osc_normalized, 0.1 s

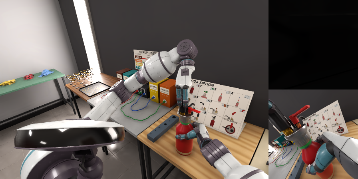R 687 -4 989, -1 86 -50, 100 1 0, 85, tips 21 4 153, 30 109 154, 6 111 154. L 663 3 1193, 0 -2 -100, 84 54 -1, 22, tips 22 -35 153, 30 -76 154, 6 -79 155. Base. Camera 117 -340 1577, 55 72 -43, 76 -65 -11

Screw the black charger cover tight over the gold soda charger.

[0.000, 0.000, 0.000, 0.000, 0.000, 0.000, -0.18, 0.000, 0.000, 0.000, 0.000, 0.000, 0.000, 0.000, 0.000, 0.000, 0.003, 0.000, 0.001, -0.002, 0.003, -0.100, 0.88, 0.000, 0.000, 0.000, 0.000, 0.000, 0.000, 0.000, 0.000, 0.000, 0.000, 0.000, 0.000]
